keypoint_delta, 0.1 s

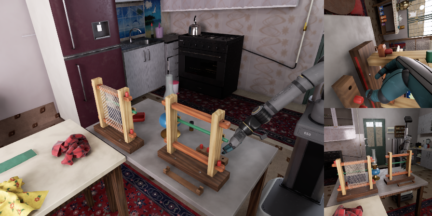R 263 638 771, -42 84 34, -66 -2 -75, 17, tips 13 18 104, 13 61 105, 6 36 62. Base. Camera 1532, -2 47 88, 100 4 0

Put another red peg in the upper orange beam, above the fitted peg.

R484512530504497509497498503t500500500i500499500m500500499 B500500500
